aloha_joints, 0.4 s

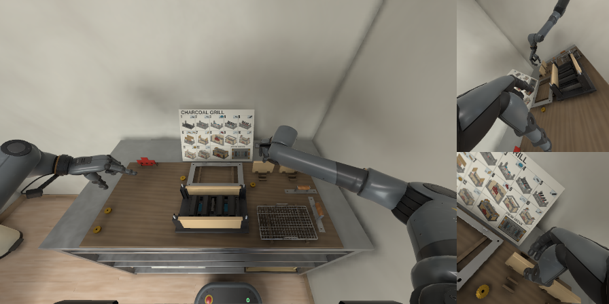R joints 47 56 -61 102 39 -61 63, 635 -169 157, -5 4 -100, 100 2 -5, 26, tips 16 26 123, 25 68 125, 6 68 124, -13 41 66. L joints -11 64 20 103 117 -77 -65, 458 402 230, 14 -29 -95, -40 86 -32, 71, tips 17 13 122, 29 -105 124, 6 -44 75, -13 -40 66. Torso joints 779. Base. Head 0 45. Camera 132 0 696, 71 0 -71, 0 -100 0
[-0.188, 1.121, 0.342, 1.791, 2.035, -1.346, -1.134, 0.74, 0.017, 0.013, 0.122, 0.029, -0.105, 0.124, 0.006, -0.044, 0.075, -0.013, -0.040, 0.066, 0.822, 0.971, -1.067, 1.783, 0.689, -1.067, 1.093, 0.27, 0.016, 0.026, 0.123, 0.025, 0.068, 0.125, 0.006, 0.068, 0.124, -0.013, 0.041, 0.066, 0.779, 0.000, 0.000, 0.000, 0.001, 0.787]

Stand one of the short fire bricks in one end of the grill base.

[-0.189, 1.121, 0.343, 1.792, 2.036, -1.347, -1.134, 0.73, 0.017, 0.012, 0.122, 0.029, -0.105, 0.124, 0.006, -0.044, 0.074, -0.013, -0.040, 0.066, 0.792, 0.927, -1.094, 1.668, 0.580, -0.981, 1.092, 0.27, 0.016, 0.026, 0.123, 0.026, 0.067, 0.125, 0.006, 0.068, 0.124, -0.013, 0.041, 0.066, 0.779, 0.000, 0.000, 0.000, 0.002, 0.789]
